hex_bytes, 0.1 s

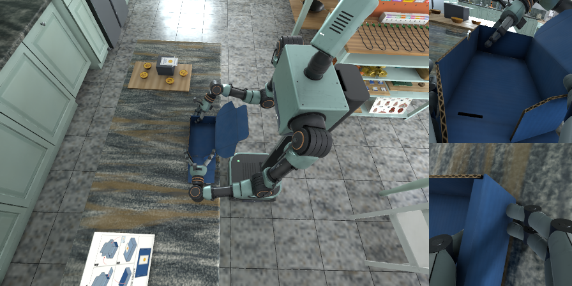R -81 998 659, -50 74 -45, -23 39 89, 9, tips 0 -12 143, 12 14 145, -12 14 145. L -51 965 432, 2 7 100, 99 -15 -1, 126, tips 0 80 143, 12 -80 144, -12 -77 146. Base. Camera 1910, 3 89 45, 100 -3 0

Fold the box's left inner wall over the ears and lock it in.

80180980E80E8617D3E7D800800800800800800800800800802804803800800800000800800800800800800800800800800800800
